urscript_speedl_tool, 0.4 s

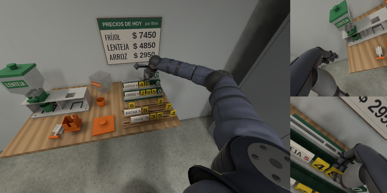R 14 431 665, -2 100 2, -21 -3 98, 5, tips 15 37 125, 24 57 126, 7 57 126, -10 43 55, -22 42 51. L -533 200 119, 0 100 0, 51 0 -86, 96, tips 15 12 123, 21 -106 124, 4 -106 125, -13 -107 122, -28 -104 102. Base. Head -31 41. Camera 1346, 0 65 76, 100 0 0

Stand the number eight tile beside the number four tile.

speedl(in_tool([0.000, 0.000, 0.000, 0.00, 0.00, 0.00]), a=5) # right
rq_move(212) # right
set_thumb([0.000, -0.018, 0.001]) # right
set_index([0.000, 0.014, 0.000]) # right
set_middle([0.000, 0.013, 0.000]) # right
set_ring([0.001, -0.003, 0.009]) # right
set_little([0.000, -0.004, 0.006]) # right
speedl(in_tool([0.000, 0.000, 0.000, 0.00, 0.00, 0.00]), a=5) # left
rq_move(0) # left
set_thumb([0.000, 0.000, 0.000]) # left
set_index([0.000, 0.000, 0.000]) # left
set_middle([0.000, 0.000, 0.000]) # left
set_ring([0.000, 0.000, 0.000]) # left
set_little([0.000, 0.000, 0.000]) # left
set_base([0.000, 0.000, 0.000])
set_head([0.00, 0.00])
